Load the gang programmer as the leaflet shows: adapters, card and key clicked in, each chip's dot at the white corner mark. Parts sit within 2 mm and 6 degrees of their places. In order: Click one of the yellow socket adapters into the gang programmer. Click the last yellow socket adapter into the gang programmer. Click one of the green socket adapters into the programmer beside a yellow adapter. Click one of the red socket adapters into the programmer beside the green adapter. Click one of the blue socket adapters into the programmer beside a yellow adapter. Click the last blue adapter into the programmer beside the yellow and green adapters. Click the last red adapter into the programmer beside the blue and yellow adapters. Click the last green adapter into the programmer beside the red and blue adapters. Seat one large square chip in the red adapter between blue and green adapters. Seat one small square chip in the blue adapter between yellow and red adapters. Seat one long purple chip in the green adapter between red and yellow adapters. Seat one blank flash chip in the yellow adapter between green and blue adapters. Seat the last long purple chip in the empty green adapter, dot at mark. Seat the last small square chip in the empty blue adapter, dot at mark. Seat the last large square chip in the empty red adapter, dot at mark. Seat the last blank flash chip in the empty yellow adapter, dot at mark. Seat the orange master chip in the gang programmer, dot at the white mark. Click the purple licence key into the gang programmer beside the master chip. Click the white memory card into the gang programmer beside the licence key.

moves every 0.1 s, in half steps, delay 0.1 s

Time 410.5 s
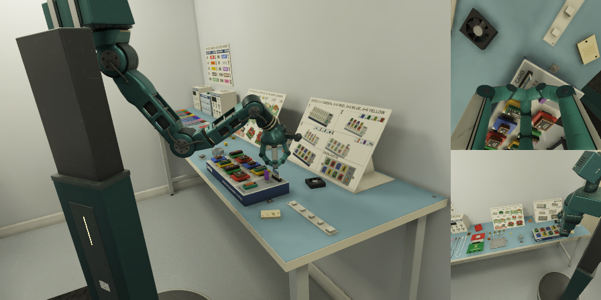C518 R534599495500600500407500462000t500494636i506503636m494503636e457567495

R500498500t500506494i491495491m509495491
R500488500t500502497i496498496m504498496
R500476500t500500499i499500499m501500499
R495460498t500500499
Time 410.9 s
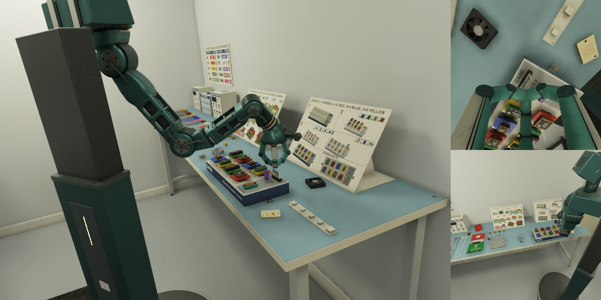C518 R534598495500600500407500462000t500493636i506504635m494504636e458567495

R485448493t500500499i499500499m501500499
R461436480t500494500i505503500m495503500
R437432471503500501500t500483501i516509501m484509501
R426444469t500476502i522513501m478513501
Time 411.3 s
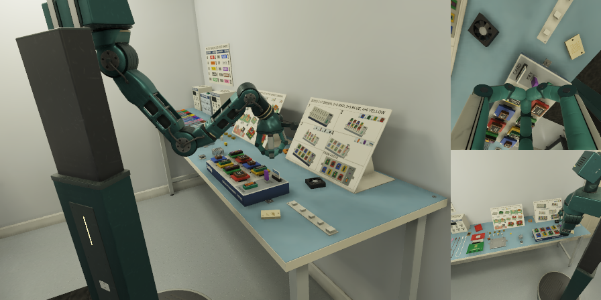C518 R530587493501600500407501462001t500491636i508504635m492505636e459566494

R426460471t500480502
R444476479498500501500
R466488488t500496500i504502500m496502500
R486496496499500503500t500500499
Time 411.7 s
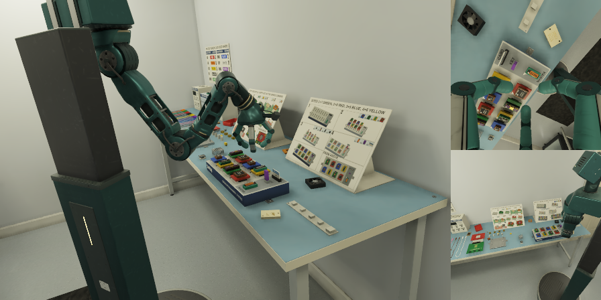C518 R515577487502600500407502462049t500467638i528516636m472516637e455569491

R496500499t500501498
Rt500501499i499500500m501500500
hold
hold
